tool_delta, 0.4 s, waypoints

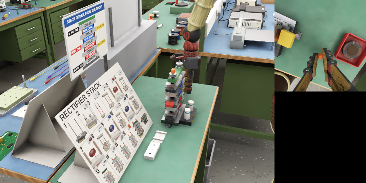R 232 658 1229, 0 100 0, -12 0 99, 14. Camera 703, -1 48 88, 100 2 0

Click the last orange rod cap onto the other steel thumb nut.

R513481344501500500486
